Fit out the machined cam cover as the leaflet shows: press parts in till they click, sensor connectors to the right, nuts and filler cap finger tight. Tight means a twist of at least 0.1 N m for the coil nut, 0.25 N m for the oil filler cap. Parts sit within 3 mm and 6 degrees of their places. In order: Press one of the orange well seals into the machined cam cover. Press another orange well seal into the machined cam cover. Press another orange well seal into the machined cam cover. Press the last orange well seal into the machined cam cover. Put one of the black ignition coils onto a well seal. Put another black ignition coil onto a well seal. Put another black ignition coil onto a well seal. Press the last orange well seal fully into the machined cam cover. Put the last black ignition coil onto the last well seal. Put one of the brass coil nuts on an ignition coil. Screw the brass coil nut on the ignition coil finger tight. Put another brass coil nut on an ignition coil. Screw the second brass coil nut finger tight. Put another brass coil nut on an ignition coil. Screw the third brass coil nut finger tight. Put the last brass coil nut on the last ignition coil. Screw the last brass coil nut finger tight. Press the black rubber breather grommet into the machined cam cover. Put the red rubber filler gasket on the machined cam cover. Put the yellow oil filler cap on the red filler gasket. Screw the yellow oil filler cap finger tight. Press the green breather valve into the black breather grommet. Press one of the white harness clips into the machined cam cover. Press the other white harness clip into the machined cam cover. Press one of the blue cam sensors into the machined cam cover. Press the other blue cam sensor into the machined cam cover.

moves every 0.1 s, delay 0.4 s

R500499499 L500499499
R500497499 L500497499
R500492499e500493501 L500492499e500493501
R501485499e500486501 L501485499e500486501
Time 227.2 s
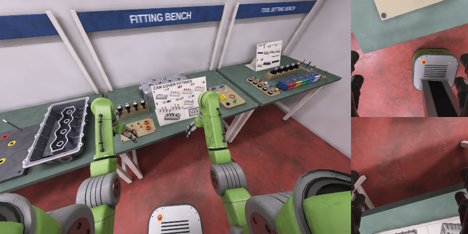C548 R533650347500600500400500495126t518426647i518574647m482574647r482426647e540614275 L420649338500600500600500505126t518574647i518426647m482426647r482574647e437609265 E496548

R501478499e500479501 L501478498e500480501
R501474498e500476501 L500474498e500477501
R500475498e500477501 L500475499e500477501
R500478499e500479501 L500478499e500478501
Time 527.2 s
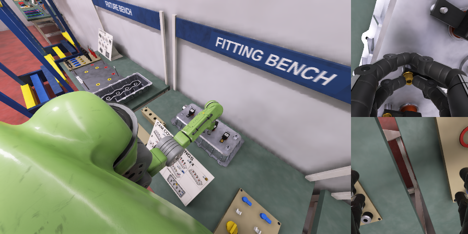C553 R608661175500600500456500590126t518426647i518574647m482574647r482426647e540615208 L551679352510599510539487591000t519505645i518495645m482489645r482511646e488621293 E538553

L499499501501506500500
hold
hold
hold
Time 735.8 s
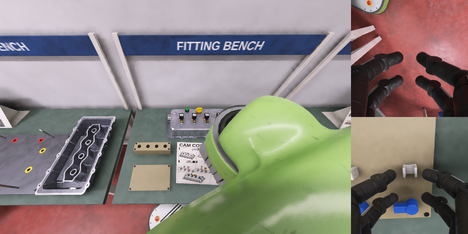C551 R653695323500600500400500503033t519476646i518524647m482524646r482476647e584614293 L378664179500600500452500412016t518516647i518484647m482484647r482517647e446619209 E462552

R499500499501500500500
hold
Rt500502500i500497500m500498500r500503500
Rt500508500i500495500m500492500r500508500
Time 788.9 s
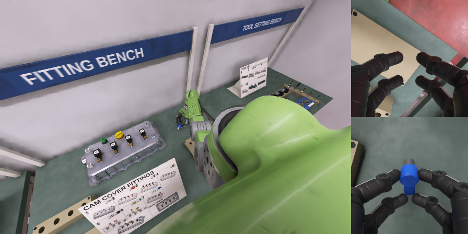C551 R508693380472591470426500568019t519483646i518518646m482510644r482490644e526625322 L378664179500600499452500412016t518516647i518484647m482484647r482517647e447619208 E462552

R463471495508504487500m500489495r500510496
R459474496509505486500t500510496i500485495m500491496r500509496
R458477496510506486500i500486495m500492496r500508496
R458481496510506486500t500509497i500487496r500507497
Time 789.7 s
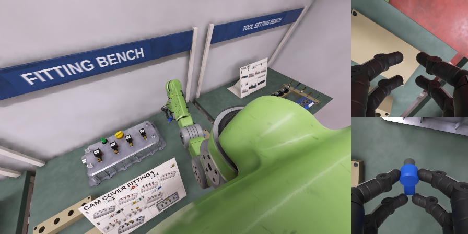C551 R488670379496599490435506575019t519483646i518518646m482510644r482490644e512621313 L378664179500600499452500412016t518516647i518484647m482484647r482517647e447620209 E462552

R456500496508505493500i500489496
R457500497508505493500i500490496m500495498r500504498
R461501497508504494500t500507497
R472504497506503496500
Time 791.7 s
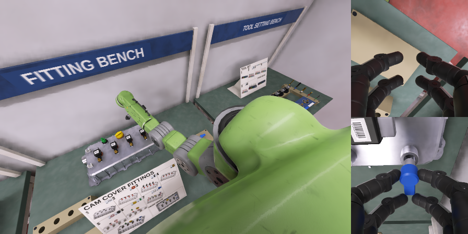C551 R445673378528595516450500587019t519483646i518518646m482510644r482490644e482617313 L378664179500600500452500412016t518516647i518484647m482484647r482517647e447620209 E462552

hold
hold
R502499500
hold
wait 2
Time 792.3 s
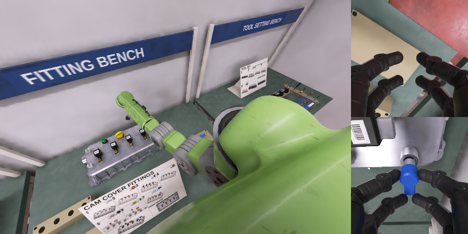C551 R445673377528595516450500586019t519483646i518518646m482510644r482490644e482617313 L378664179500600500452500412016t518516647i518484647m482484647r482517647e447620209 E462552

R502503500
R502506500499500501500
R502508500
R501509500
R501509499
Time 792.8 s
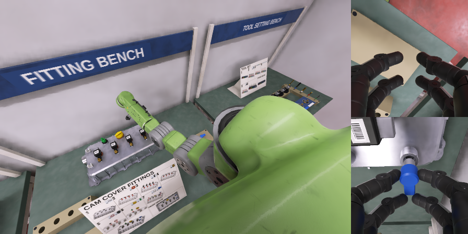C551 R445673378528595516450500586019t519483646i518518646m482510644r482490644e482617313 L378664179500600500452500412016t518516647i518484647m482484647r482517647e447620209 E462552

R501508499
R502509499
R502507500
R502506499m500492496r500507497
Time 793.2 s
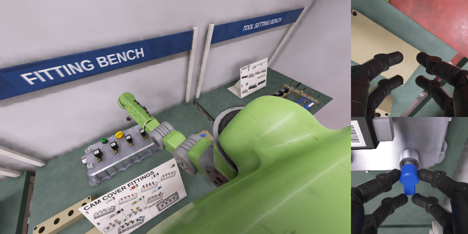C551 R445677378527595515450500587019t519483646i518518646m482510644r482490644e482618313 L378664179500600500452500412016t518516647i518484647m482484647r482517647e447620209 E462552

R502506499t499510497i500487496m500491496r500509496
Rt499511496i500486495m500489495r500510495
Ri500485494m500488494r500511495
hold
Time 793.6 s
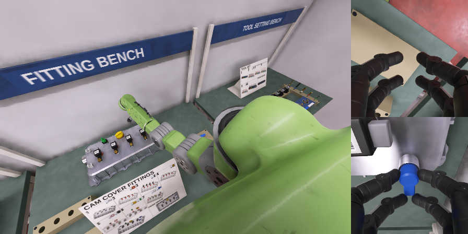C551 R445680378527595516450500586019t519482646i518517646m482510643r482489644e482619314 L378664179500600500452500412016t518516647i518484647m482484647r482517647e447620209 E462552

R502504499t500512495r500512494
R503503499t500513495i500484494m500487494r500513494
R503502499
Rt500513495i500483493m500485493r500514493
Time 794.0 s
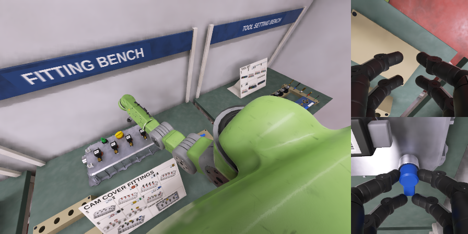C551 R444680379527595516450500587019t518482646i518517646m482510643r482489643e482618314 L378664180500600500452500412016t518516647i518484647m482484647r482517647e447620209 E462552

hold
hold
R503505499
R503507499
hold
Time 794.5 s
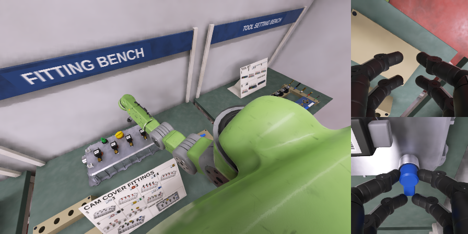C551 R445680378527595516450500586019t518483646i518517646m482510643r482489643e482619313 L378664179500600500452500412016t518516647i518484647m482484647r482517647e447620209 E462552

hold
R503506499
R503505499t500510497i500487496m500489495r500511496
Rt500503499i500495499m500496499r500504499
Rt500499500i500501500m500501500r500499500
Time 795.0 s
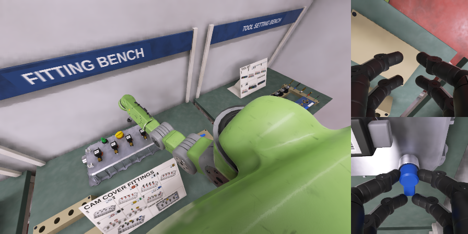C551 R445680379527595516450499586019t518483646i518517646m482510643r482489643e482619314 L378664180500600500452500412016t518516647i518484647m482484647r482517647e447620209 E462552

Rt500499500i500501500m500502500
Rt500498500i500502500m500503500r500497500
Rt500498500i500502500m500504501
Rt500494500i500506500m500510502r500491502
Rt500494500i500506500m500516504r500485504
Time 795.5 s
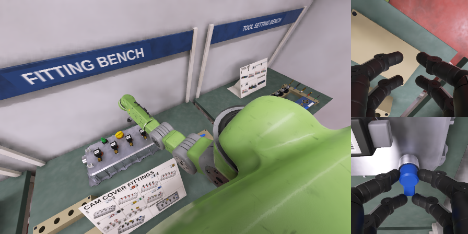C551 R445680378527595516450500586021t519482646i518518646m482510643r482489643e482619314 L378664180500600500452500412016t518516647i518484647m482484647r482517647e447620209 E462552

Ri500505500m500517504r500482505
Rm500509502r500491502
Rm500502501r500498501
Ri500501500
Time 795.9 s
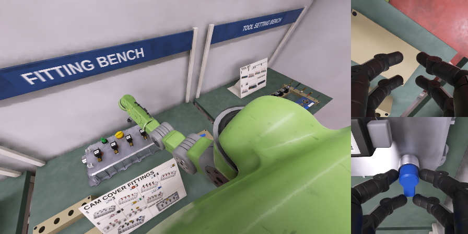C551 R445680378527595516450500586027t519478646i518521646m482514643r482487642e482619313 L378664179500600500452500412016t518516647i518484647m482484647r482517647e447620209 E462552

hold
hold
R501499500
R501498500
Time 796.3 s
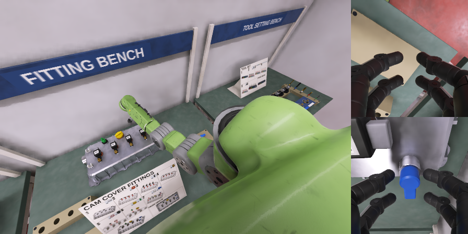C551 R445681378527595515450500586036t519474646i518526646m482528646r482473646e483619313 L378664179500600500452500412016t518516647i518484647m482484647r482517647e447619208 E462552

R501491500
R501483499
R501479499
R503481499t500497500i500503500m500503500r500497500
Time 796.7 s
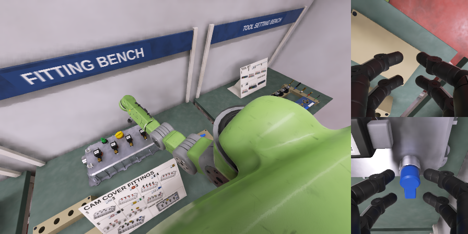C551 R445681378527595515450500586037t519474646i518526646m482527647r482474647e483619313 L378664179500600500452500412016t518516647i518484647m482484647r482517647e447620209 E462552

R512489497498496500500t500491500i500509500m500508500r500491500
R523497496496492501500t500490500i500510500m500509500r500490500
R535501494494487501500i500507500m500507500e526511490
R545502492493482500500
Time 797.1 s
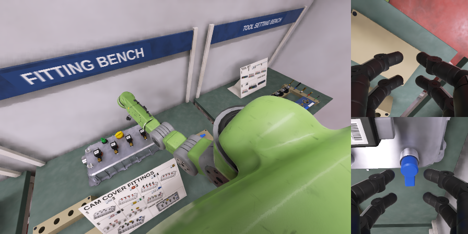C551 R445674378527595516450500586037t519474646i518527646m482527647r482474647e483618313 L378664179500600500452500412016t518516647i518484647m482484647r482517647e447620209 E462552

R551503490493480500500
R552503490494480500500
R551504490494480500500
R551505490493479500500
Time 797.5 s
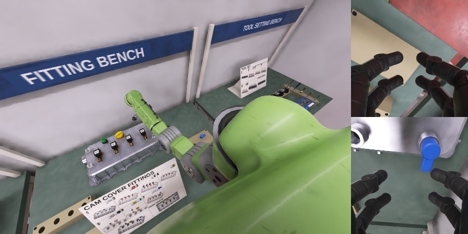C551 R457672375523596513437504577056t519464646i518536646m482535647r482464647e490621310 L378664179500600500452500412016t518516647i518484647m482484647r482517647e447619208 E462552

R551507491494479500500
R551508491494480500500
R551508490495480500500
R551509490495479501500
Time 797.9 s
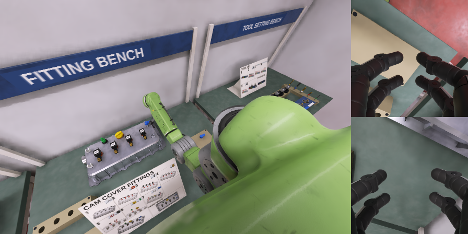C551 R478674371518598511416509553057t519463646i518536646m482536647r482464647e505628301 L378664179500600500452500412016t518516647i518484647m482484647r482517647e447619209 E462552

R550511490495479501500
R550512490496480501500
R550512491496480501500
R549513490496480501500
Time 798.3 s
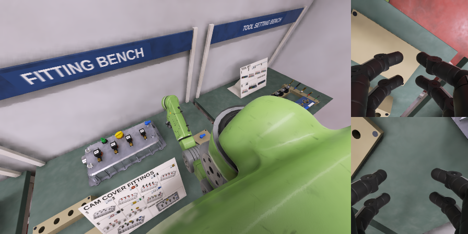C551 R500677366513599508403510523057t519463646i518536646m482536647r482464647e517631291 L378664179500600500452500412016t519516647i518484647m482484647r482517647e447619209 E462552

R548514490497480501500
R548514491497480501500e508497492
R547514491497480502500
R544514491498481502500
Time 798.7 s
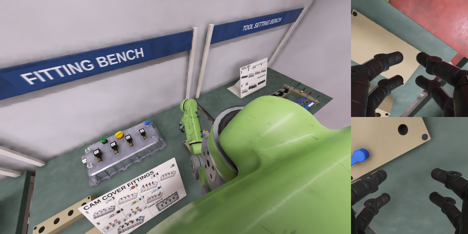C551 R522683362507600505401508491057t519463646i518536646m482536647r482464647e524632284 L378664179500600500452500412016t518516647i518484647m482484647r482517647e446619209 E462552

R535511493498486502500
R524507495498490502500
R512503497
R503501499
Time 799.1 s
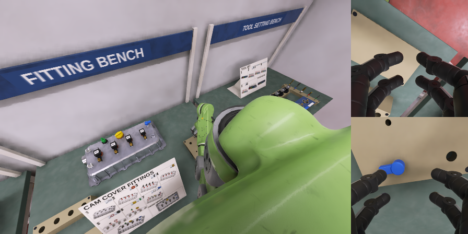C551 R542689358502600502408503462057t519463646i518536646m482536647r482464647e528632281 L378664179500600500452500412016t518516647i518484647m482484647r482517647e446620209 E462552

hold
R499499500500500500500
R500499499
hold
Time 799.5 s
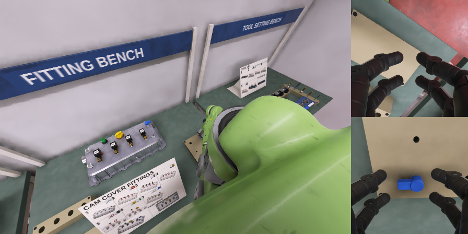C551 R551692356499600500413500450057t519463646i518536646m482536647r482464647e530631282 L378664179500600500452500412016t518516647i518484647m482484647r482517647e446620209 E462552

hold
hold
R499500500
hold
hold
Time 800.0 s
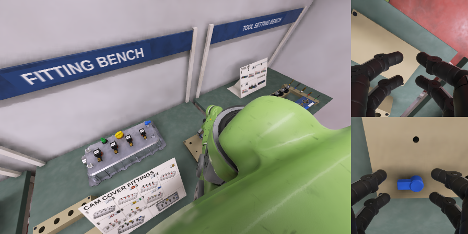C551 R551692356499600500413500450057t519463646i518536646m482536647r482464647e530631282 L378664179500600500452500412016t518516647i518484647m482484647r482517647e446620209 E462552

hold
R500506498
R500513498
R500517498
R500517498
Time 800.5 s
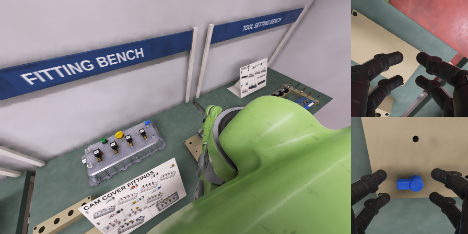C551 R551692356499600500413500450057t519463646i518536646m482536647r482464647e530631282 L378664179500600500452500412016t518516647i518484647m482484647r482517647e446620209 E462552

R500514499
R501509499
R501505499
hold
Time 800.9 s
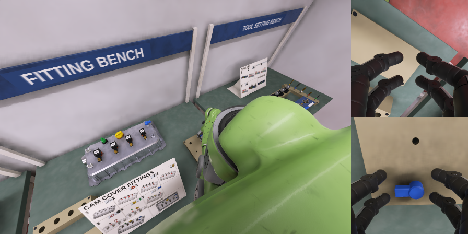C551 R550698355499600500413499450057t519463646i518536646m482536647r482464647e530633282 L378664179500600500452500412016t518516647i518484647m482484647r482517647e446620209 E462552

hold
Rt500502500i500497500m500497500r500503500
Rt500508500i500495500m500495500r500505500
Rt500510500m500495500r500505500
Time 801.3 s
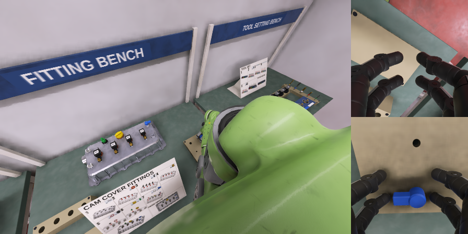C551 R551702355499600500413499450057t519463646i518536646m482536647r482464647e530634281 L378664179500600500452500412016t518516647i518484647m482484647r482517647e446620209 E462552

Rt500505500i500495500m500495500r500505500
Rt500504500i500495500m500495500r500505500
Ri500495500m500495500r500505500
Rt500503500i500496499m500495499r500505499
Rt500509498i500487497m500485496r500515496
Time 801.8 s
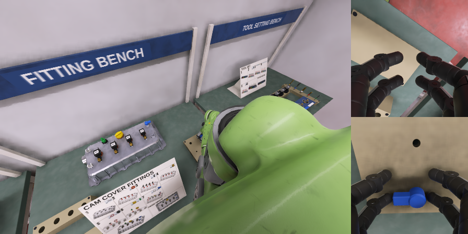C551 R551702355499600500413500450045t519471646i518532647m482532647r482468647e530634281 L378664179500600500452500412016t518516647i518484647m482484647r482517647e446620209 E462552

R500499500t500514495i500479493m500476492r500524492
R500494500t500497501i500502501m500497500r500503500
R500489499m500497500r500503500
R500485499t500491503r500504500
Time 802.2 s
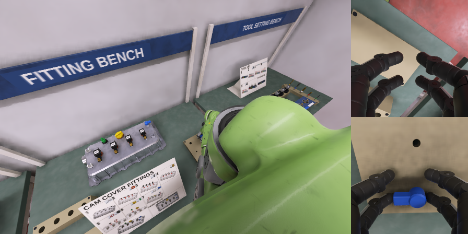C551 R551702355499600500413500450036t519475646i518526646m482529647r482470647e530634281 L378664179500600500452500412016t518516647i518484647m482484647r482517647e446620209 E462552

R500482499m500495499
R500482499r500506499
R500485500m500494499r500507499
R500492500m500493499
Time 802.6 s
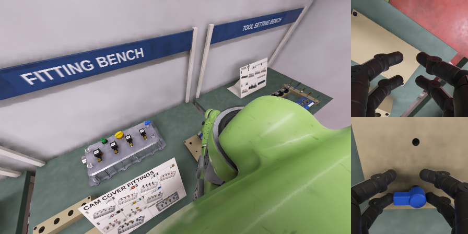C551 R551699355499600500413500450032t519475647i518523646m482530647r482470647e530634281 L378664179500600500452500412016t518516647i518484647m482484647r482517647e446620209 E462552

Rr500508499
Rm500492499
Rm500491499r500509499
R500499500m500491498r500509498
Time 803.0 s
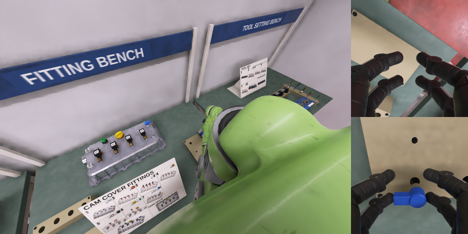C551 R551692355500600501413500450036t519474647i518526646m482530647r482471647e530632281 L378664179500600500452500412016t518516647i518484647m482484647r482517647e446620209 E462552

R494495506m500490498
R486491513r500510498
R474487517m500489497
R464485517r500511497
R457483513m500488497
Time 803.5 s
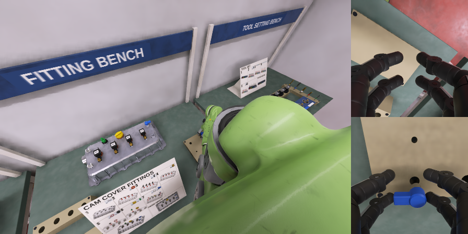C551 R550692356499600500413500450036t519474647i518526646m482529647r482471647e530632281 L378664179500600500452500412016t518516647i518484647m482484647r482517647e446620209 E462552

R454483507m500488497r500512497
R453483502
R453484498500499501500m500487497r500513497
R453486494r500513496
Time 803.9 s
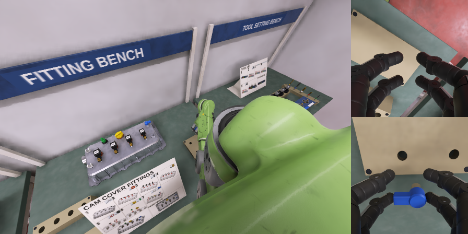C551 R537686363500600500413500450036t519474647i518526646m482529647r482471647e528630286 L378664179500600500452500412016t518516647i518484647m482484647r482517647e446620209 E462552

R453487492m500486496r500514496
R453488489e490494499
R453489487m500485496r500514496
R453491486r500515496
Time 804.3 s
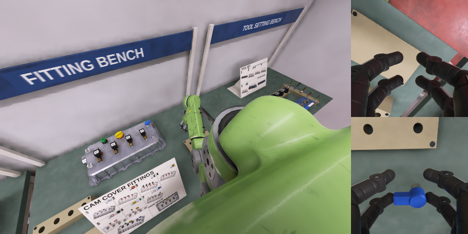C551 R516679364500600500414500450036t519474647i518526646m482529647r482471647e525628288 L378664179500600499452500412016t518516647i518484647m482484647r482517647e447620209 E462552

R454493486m500484496
R454494485
R453494485r500516496
R454495486m500483495
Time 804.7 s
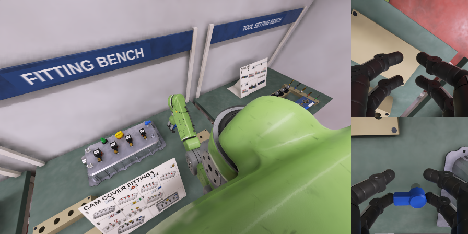C551 R495674360500600500414500450036t519474647i518526646m482529647r482471647e520626288 L378664179500600499452500412016t518516647i518484647m482484647r482517647e447620209 E462552

R458496487500499501500r500517495
R467497489m500482495
R477497492
R489498495m500482495r500518495
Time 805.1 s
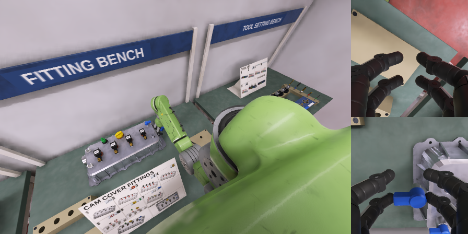C551 R474672354500600500414500450036t519474647i518526646m482529647r482471647e514626289 L378664179500600500452500412016t518516647i518484647m482484647r482517647e447620209 E462552

Rm500481495
Rr500519495
Rm500480494
hold
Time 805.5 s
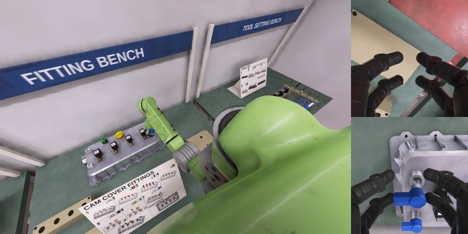C551 R461670350500600500414500449036t519474647i518526646m482529647r482471647e508626291 L378664179500600500452500412016t518516647i518484647m482484647r482517647e447620209 E462552

Rr500520494
R501503500m500479494
R501510499r500521494
R501513499
